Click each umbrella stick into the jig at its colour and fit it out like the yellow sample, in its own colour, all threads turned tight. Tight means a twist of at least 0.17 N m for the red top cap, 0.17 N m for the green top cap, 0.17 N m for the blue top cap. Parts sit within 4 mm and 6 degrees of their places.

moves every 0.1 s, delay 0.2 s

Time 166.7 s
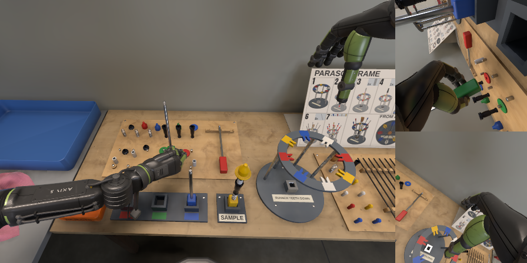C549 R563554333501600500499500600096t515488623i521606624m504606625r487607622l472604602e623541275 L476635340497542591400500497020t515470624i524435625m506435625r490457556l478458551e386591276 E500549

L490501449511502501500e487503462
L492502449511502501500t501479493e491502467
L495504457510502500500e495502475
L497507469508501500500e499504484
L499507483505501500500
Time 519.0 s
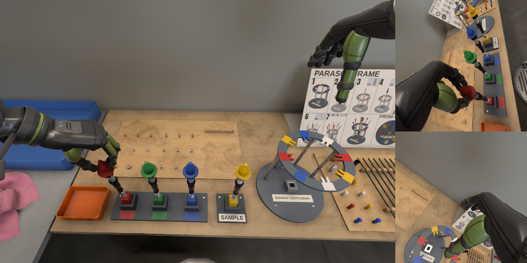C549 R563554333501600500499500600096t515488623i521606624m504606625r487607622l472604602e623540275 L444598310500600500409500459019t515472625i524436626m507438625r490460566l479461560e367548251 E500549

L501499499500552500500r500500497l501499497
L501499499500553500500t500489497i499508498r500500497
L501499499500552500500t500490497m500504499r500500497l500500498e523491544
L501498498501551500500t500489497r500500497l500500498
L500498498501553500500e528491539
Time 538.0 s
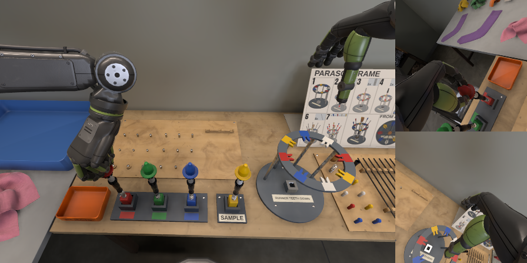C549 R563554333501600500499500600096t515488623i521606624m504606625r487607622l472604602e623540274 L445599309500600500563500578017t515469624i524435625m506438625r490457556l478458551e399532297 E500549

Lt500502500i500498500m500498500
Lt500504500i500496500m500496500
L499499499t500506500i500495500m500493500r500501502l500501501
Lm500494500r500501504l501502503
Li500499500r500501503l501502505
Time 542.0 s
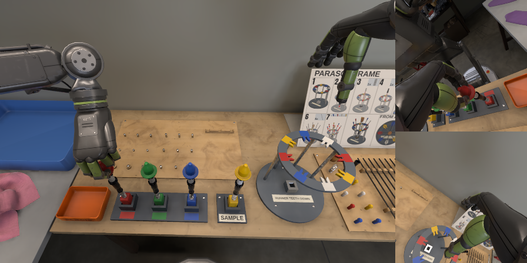C549 R563555333501600500499500600096t515488623i521606624m504606625r487607622l472604602e623540274 L445599309500600500495500600016t514470624i525437626m506439625r490459557l478459552e389539291 E500549

L499498499500551500500e522478509
L499499499500551500500t501486496r499499499e518482506
L499498499500538500500t501493498i499504499m500502499
Lt500501500i500499500m500499500r500501500
L499499499t500502500i500498500m500498500r501501501
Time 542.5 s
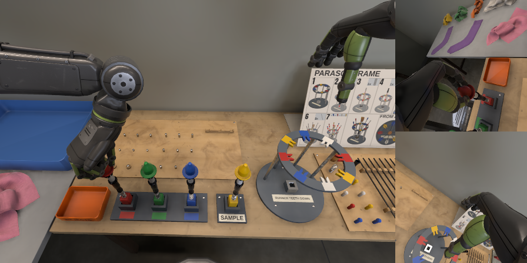C549 R563554333501600500499500600096t515488623i521606624m504606625r487607622l472604602e623540274 L444599309500600500580500561016t514470624i524437626m506439625r490458556l478459551e401530298 E500549

Lt500504500i500496500m500496500
Lt500506500i500494500m500492500r500501502l501501502
Lt500504500i500496500r499499504l501502505
Lt500501500r500501505l500501504
L500499499500496500500m501499500r500501503
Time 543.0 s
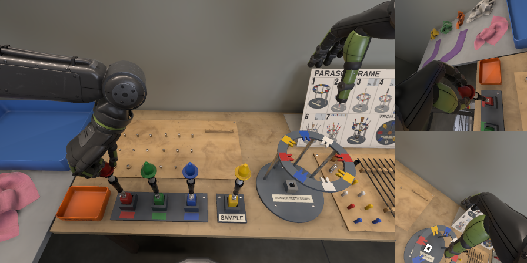C549 R563554333501600500499500600096t515488623i521606624m504606625r487607622l472604602e623540274 L444598309500600500587500549026t515475625i524432626m506434625r491459557l478459551e402530298 E500549

L499499499500476500500r500500502l500500502e499500499
L499499500500454500500r500500502
L499499501501442500500e485505491
L499500500500440500500r500500502l500500502
L498499500500441500500r500500502e474506480
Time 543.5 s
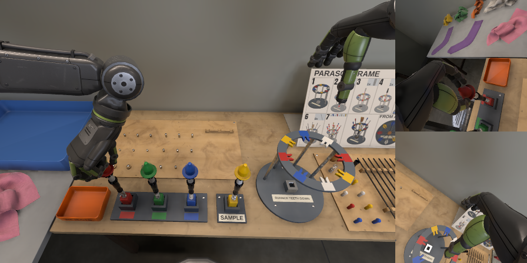C549 R563555333501600500499500600096t515488623i521606624m504606625r487607622l472604602e622540274 L444598309500600500566501575030t515476625i524430626m507430625r490459562l478460556e400530298 E500549

L498499499501441499500r500500502
L499498499501441500500l501500501e468506468
L500499499500441500500r500500501
L500500500500440500500
L499500499500441499500l500501501
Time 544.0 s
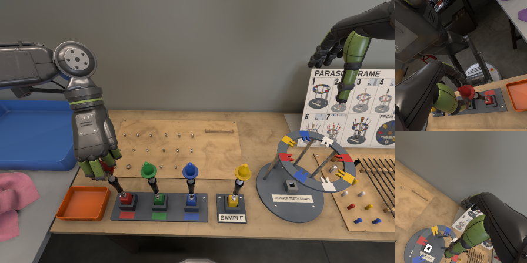C549 R563554333501600500499500600096t515488623i521606624m504606625r487607622l472604602e623540274 L444598309500600500462500592030t515476625i524430626m507430625r490459565l478460559e386534286 E500549

L498500498501441500500
L499499498501442500500
L500499499500447499500
L501499499500451499500
L501499500500461500500t500494500i499507500m500505500
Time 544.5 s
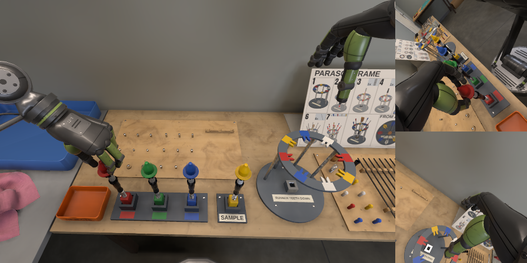C549 R563554333501600500499500600096t515488623i521606624m504606625r487607622l472604602e623540275 L444599310499600500400499508030t515476625i524430626m507430625r490459566l479461560e370542261 E500549

L501498500500474500500
L500499499500486500500t500494500i500508499m500505500
L500499499500493500500t501500500m500505500
L500499499500500500500i500502500m500505500
L500499499500507500500m500506500
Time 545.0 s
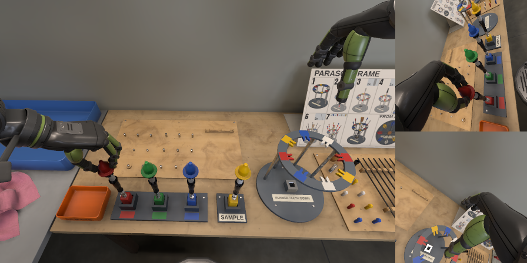C549 R563554333501600500499500600096t515488623i521606624m504606625r487607622l472604602e623540275 L444599310501600500414500449021t514472625i524436626m507435625r490459566l479461560e367549249 E500549

L500499499500518500500m500503500
L501500498500533500500t500492498i499505498m500502498l500500499e505497521
L501500498500544500500t500487497i499507498m500502498r500500497l501500497
L501500498500550500500t500487497i499507498
L501499499500552500500t500488497m499503499r500500497l501499497
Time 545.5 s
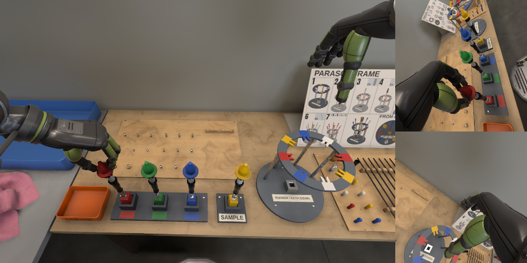C549 R563554333501600500499500600096t515488623i521606624m504606625r487607622l472604602e623540275 L444599310500600500404500472019t516473625i524437626m507440625r490459566l479461560e368548254 E500549

L502499498500553500500r500500497l501499497
L502499498500552500500i499508497e524491545
L501499498500553500500t500488496i498509497m500504498r500500497l500500498
L500498499500553500500t500490498i498508498m500503499r499500497l500500498e529491540
L500498499500552500500l500500498e530488535
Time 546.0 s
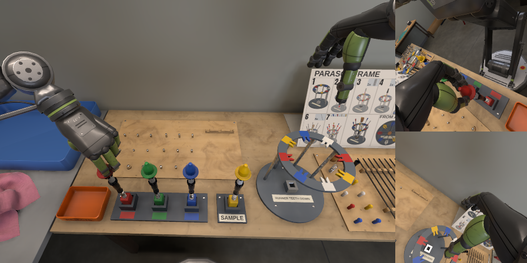C549 R563555333501600500499500600096t515488623i521606624m504606625r487607622l472604602e623540274 L445599309500600499421501561017t515470624i524437626m506440625r491460561l480460555e376544275 E500549

L500498498501552500500t500488497i499510497r500499497l500499498e529488530
L500499498501552500500t500486496m500504498r500499498
L500499499500552500500t500488497l500499499e527493523
L500499499500552501500t500490497i498508497m500503499r500499499l500499499e526482517
L500498498500551501500t501488497i498509497e526475512
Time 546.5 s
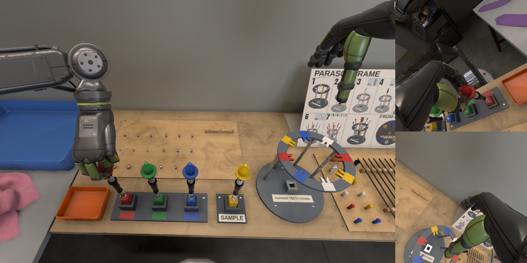C549 R563555333501600500499500600096t515488623i521606624m504606625r487607622l472604602e623540274 L445599309500600500506500600016t514470624i524437626m506440625r490459557l479460552e391539293 E500549

L499498498500552500500t501490497i498508497r500499499e519479507
L499498498500545500500t500494498i499506498m500501499
L499498499500525500500t500498500i500501500m500501500
Lt500501500i500499500m500498500r500501500
Lt500503500i500497500m500496500
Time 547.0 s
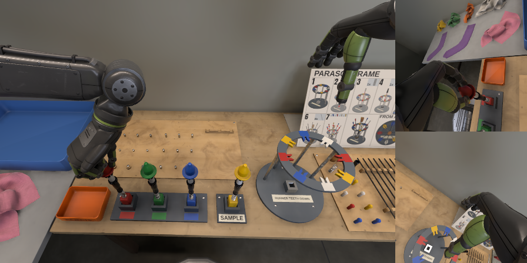C549 R563555333501600500499500600096t515488623i521606624m504606625r487607622l472604602e623540274 L445599308500600500584500554017t514471624i524437626m506440625r490458556l478459551e401531298 E500549

Lt500506500i500493500m500492500r500501501l500501501
Li500494499m500492500r500501502l501502503
Lt501502500i500497500r500501506l500502505
Lr500501504
L499500500500489500500r500500503
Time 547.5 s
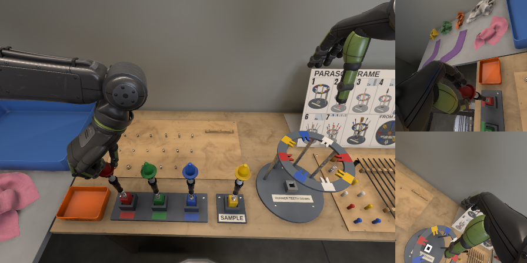C549 R563555333501600500499500600096t515488623i521606624m504606625r487607622l472604602e623540274 L445599309500600500587500548029t514476625i524430626m506433625r490459557l478460552e401531299 E500549

L498500502500470500500r499499504l501500502e497502498
L497500502500456500500m501500500
L498499501500450500500i499500499r500500502l501500502e486504491
L498500499500449499500r500500502l500500502
L499499498501449499500e478504483
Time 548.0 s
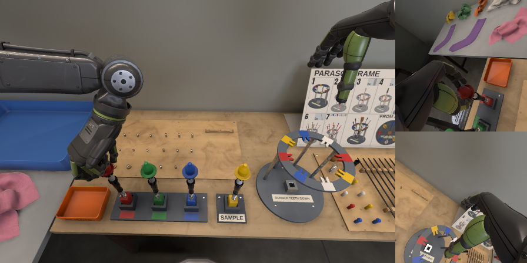C549 R563555333501600500499500600096t515488623i521606624m504606625r487607622l472604602e623540274 L444599310499600500563501578031t515476625i524430626m506430625r490459564l479461557e399531298 E500549

L499499498500449500500r500500501
L499499499500448500500e474505475
L499500499500448500500
L500499498500449500500
L500499498500449500500
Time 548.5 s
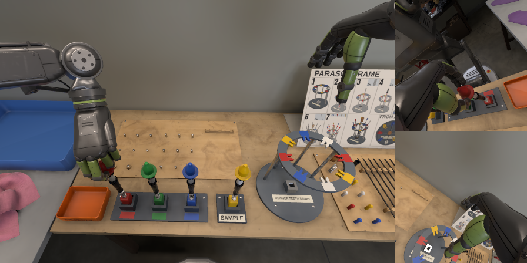C549 R563555333501600500499500600096t515488623i521606624m504606625r487607622l472604602e623540274 L444599310500600499472501596031t515476625i523430625m507431625r490460566l478461559e388534288 E500549

L500499498501448500500
L499499499501448500500
L500500499500449499500
L500500499500450499500
L501499499500451500500
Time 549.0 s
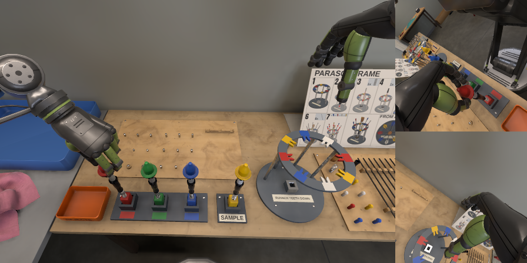C549 R563554333501600500499500600096t515488623i521606624m504606625r487607622l472604602e623540274 L444599310500600500405500532031t515476625i523430625m507431625r490460566l478461559e373541267 E500549

L501498499500460500500
L501499499500478499500
hold
hold
hold
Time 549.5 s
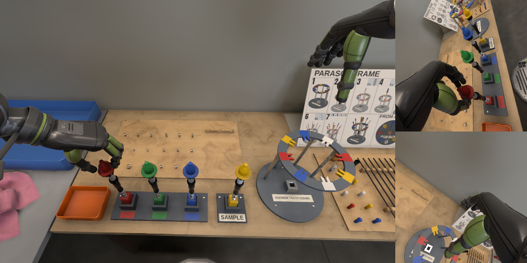C549 R563554333501600500499500600096t515488623i521606624m504606625r487607622l472604602e623540275 L445599310501600500409501459031t515476625i523430625m507431625r490460566l478461559e367548251 E500549

L500498499500499501500t500494500i500504500m500504500
L500498498500498501500
L500498498500500501500t500495500i500504500m500504500
L500499499t500495499i500504500m500504500
Lt500501499i500504500m500504500
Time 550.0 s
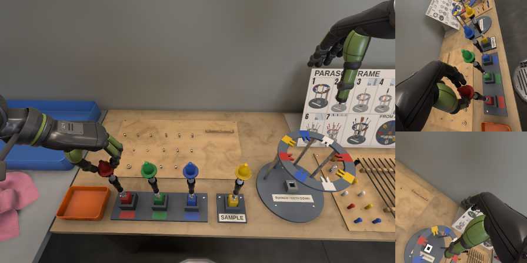C549 R563554333501600500499500600096t515488623i521606624m504606625r487607622l472604602e623540275 L444599310500600500410500457024t515472625i523433625m507433625r490460566l478461559e367548251 E500549

L500499499500499500500t500501500i500504500m499500500
L500499499t501490497i500503499m499504498r500500499
Lt502478494i499506498m499508497r500500497l501500498
Lt502477493i499507498m500509497
Lt502481494i499508497m500508497r500500497l501499497
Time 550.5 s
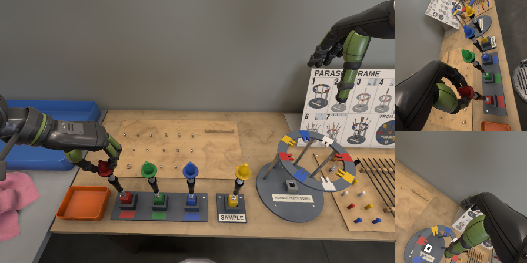C549 R563554333501600500499500600096t515488623i521606624m504606625r487607622l472604602e623540275 L444599310500600499410500457020t515472624i524437625m506436625r490460566l478461559e367548251 E500549

Li499509497m500509496r500500497
Lr500500497l500500498
L501498499r500500497l500500498
L502498499
Lr500499497l500499498
hold
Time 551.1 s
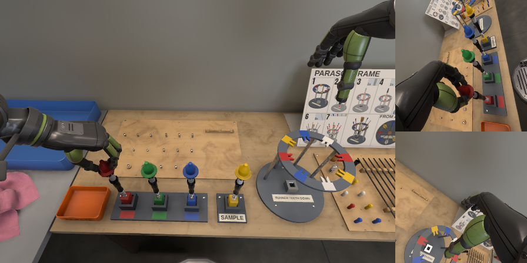C549 R563554333501600500499500600096t515488623i521606624m504606625r487607622l472604602e623540275 L444599310500600499410500457017t515468624i524436625m506437625r490460560l479460555e367548251 E500549

hold
L500498499500503500500t502480493i498510497m500510496r500499498l500499498
L501498499500506500500
L501499499500512500500
L501499499500516499500r499499499
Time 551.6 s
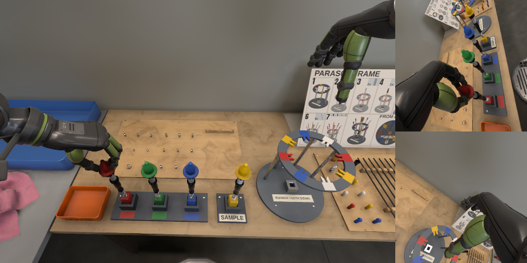C549 R563554333501600500499500600096t515488623i521606624m504606625r487607622l472604602e623540275 L445599310500600499409499459017t515468624i524436625m506437625r490459557l478459552e367548251 E500549

L501499499500518499500
L501499499500519500500
L501499499500519500500
L501499499500518500500
L500499499500518500500
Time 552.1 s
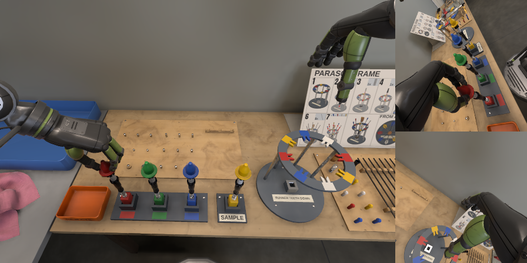C549 R563554333501600500499500600096t515488623i521606624m504606625r487607622l472604602e623540275 L445599310500600499401500486016t516468624i524436625m506437625r490457556l478458551e369546257 E500549

L500499499500519500500
L501499499500519500500e508492518
L501498499500519500500
L501498499500519500500
L501499499500519500500
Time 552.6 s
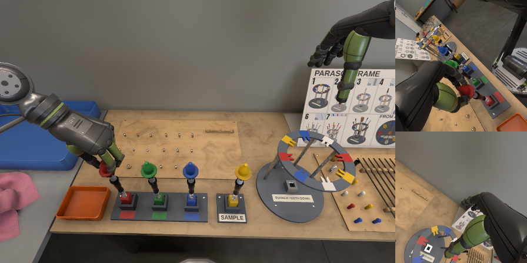C549 R563554333501600500499500600096t515488623i521606624m504606625r487607622l472604602e623540275 L445599310500600499402500520016t517468624i524436625m506437625r490457556l478458551e372543265 E500549

L500498499500518500500
L500498499500518500500t499480493i498511496
L501498498500519500500t499477492i498513496m499511496e510494516
L501498498500519500500t499474490i498514495m499512495
L501498499500519500500t499471488i498516495m500513494
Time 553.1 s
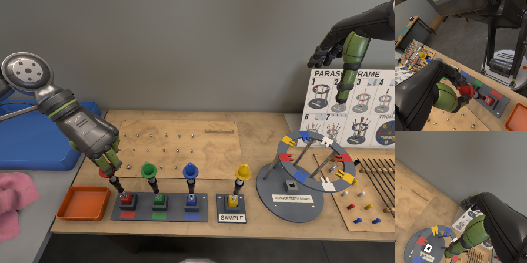C549 R563555333501600500499500600096t515488623i521606624m504606625r487607622l472604602e623540274 L445599310500600499415500552016t517468624i524436625m506438625r490457556l478458551e376542273 E500549

L501498499500519500500
L501498499500518500500
L500498499500517501500
L500498499500514500500e510494511
L500498498500509500500
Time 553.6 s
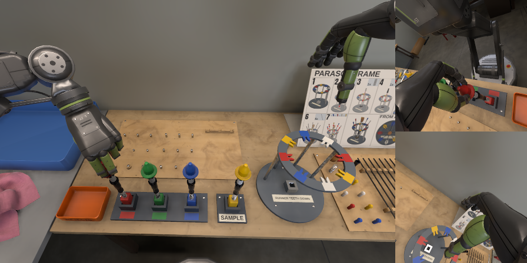C549 R563555333501600500499500600096t515488623i521606624m504606625r487607622l472604602e623540274 L446599310500600499438500578016t517468624i524436625m507438625r490457556l478458551e381540281 E500549

L500498498500507500500
L500498499500506500500
L500498499500506500500
L500498499500506500500
L500498499500507500500t497472488m499512494
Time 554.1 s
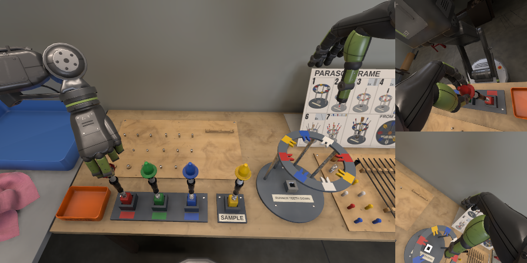C549 R563554333501600500499500600096t515488623i521606624m504606625r487607622l472604602e623540274 L445599310500600499453500588016t518468624i524436625m507438625r490457556l478458551e384538285 E500549

L500498499500507500500
L500498499500507500500
L501498499500506500500
L501498498500506500500
L500498498500507500500t495472488i498516494
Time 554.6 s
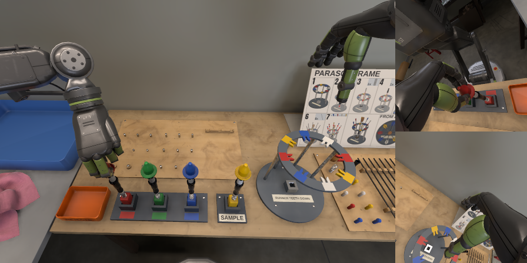C549 R563554333501600500499500600096t515488623i521606624m504606625r487607622l472604602e623540274 L445599310500600499464501593016t518468624i524436625m506439625r490457556l478458551e386538287 E500549

L500498498500507500500
L500498499500507500500
L500498499500507500500
L500498499500506500500
L501498499500506500500
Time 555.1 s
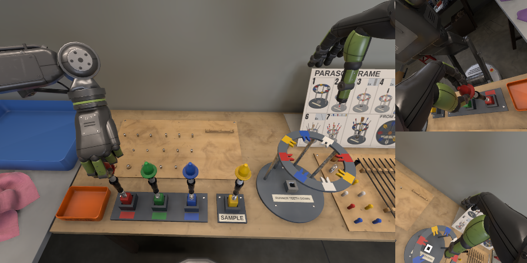C549 R563554333501600500499500600096t515488623i521606624m504606625r487607622l472604602e623540274 L446599309500600499475501597015t517468624i524436625m506438625r490457556l478458551e388538289 E500549

L501498499500507500500
L500499499500500500500
hold
Lt494472488
hold
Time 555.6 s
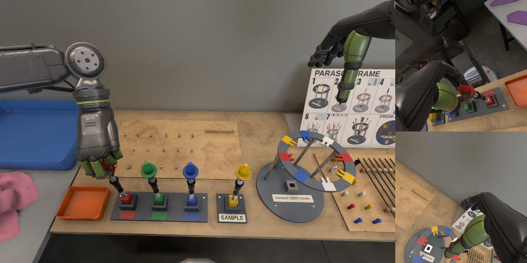C549 R563554333501600500499500600096t515488623i521606624m504606625r487607622l472604602e623540274 L446599309499600499482501598015t518468624i525436625m506439624r490457556l478458551e389538290 E500549

hold
L500499499500500500500
L500498499500494500500
L499497498500489500500t495479492i497512496m500509496
L497497497t498493498i499504499m500503499
L496497496501496500500t501501500i500499500m500499500
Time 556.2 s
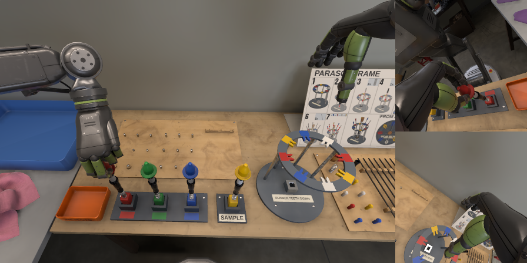C549 R563554333501600500499500600096t515488623i521606624m504606625r487607622l472604602e623540274 L445599309499600499474501597016t516468624i525436625m506438625r490457556l478458551e388539289 E500549

L497497497501481500500t502503500i501497500m500498500e488499485
L499498498500465500500t501504500i501495500m500496500
L499499498500472499500t500506500i500493500m500494500r500500503l500501504
L499499499500487499500t499506500i499497500r500501504l500501503
L500499500t498503500i499500500r500502507l501502506
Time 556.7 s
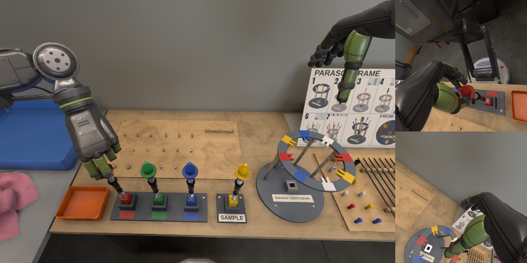C549 R563554333501600500499500600096t515488623i521606624m504606625r487607622l472604602e623540274 L444598309500600499441501581025t517473624i525432625m506434625r490457556l478458551e382539282 E500549

Lr500501504l501501503
Lr500499503l500500503
Lt500499500r500500502l500500502
Lr500500502
hold
